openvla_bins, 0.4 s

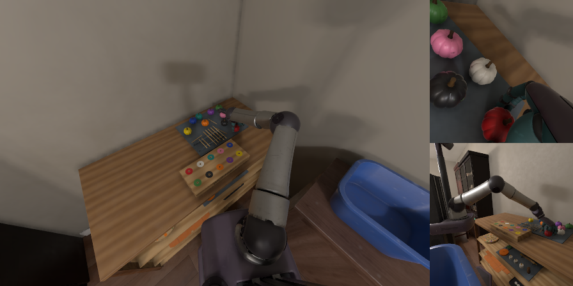R 150 -111 1034, 0 64 77, 57 -64 52, 49, tips 15 14 124, 24 77 126, 6 78 125, -10 40 63, -21 39 57. Base. Head -8 50. Camera 759, 0 -64 -77

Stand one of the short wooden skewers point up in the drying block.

129 115 112 128 128 128 89 128 129 127 128 127 128 128 127 128 128 128 126 128 128 126 128 128 128 128 128
